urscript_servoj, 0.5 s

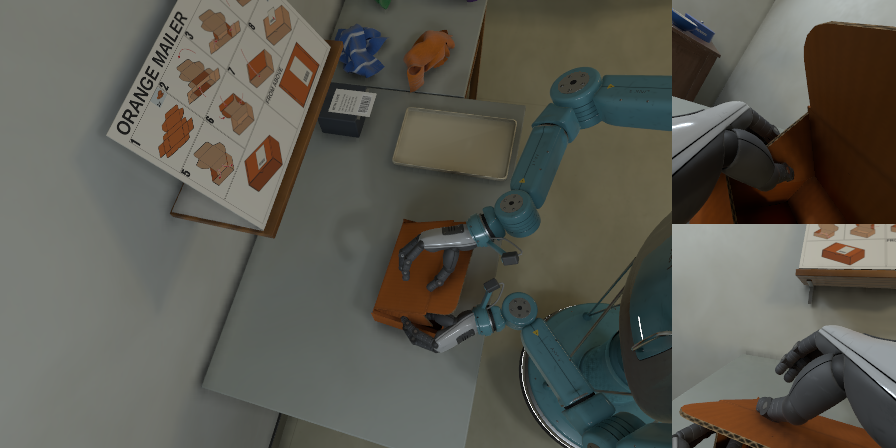R joints 64 28 -82 110 -3 -52 114, 534 42 960, 31 66 -68, 94 -8 34, 36, tips 20 21 125, 21 72 126, 4 72 126. L joints 19 5 -49 86 -72 -74 169, 547 107 872, 97 -19 -17, -20 -98 -6, 0, tips 7 -39 123, 21 -51 124, 5 -51 125. Torso joints 304. Base. Camera 437 335 1906, 28 -35 -89, -94 -28 -18
servoj([1.1108, 0.4925, -1.4234, 1.9141, -0.0566, -0.9042, 1.9931]) # right
rq_move(159) # right
set_thumb([0.020, 0.021, 0.125]) # right
set_index([0.021, 0.072, 0.126]) # right
set_middle([0.004, 0.072, 0.126]) # right
servoj([0.3312, 0.0897, -0.8539, 1.5065, -1.2569, -1.2978, 2.9572]) # left
rq_move(255) # left
set_thumb([0.007, -0.039, 0.123]) # left
set_index([0.021, -0.051, 0.124]) # left
set_middle([0.005, -0.051, 0.125]) # left
set_torso([0.304])
set_base([0.000, 0.000, 0.0000])

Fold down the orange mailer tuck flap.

servoj([1.0903, 0.4855, -1.4368, 1.8912, -0.0906, -0.8978, 1.9936]) # right
rq_move(111) # right
set_thumb([-0.006, 0.003, 0.121]) # right
servoj([0.3288, 0.1058, -0.8499, 1.5366, -1.2362, -1.2826, 2.9260]) # left
set_thumb([0.010, -0.045, 0.122]) # left
set_index([0.021, -0.048, 0.123]) # left
set_middle([0.005, -0.049, 0.124]) # left
set_base([0.000, 0.000, -0.0002])
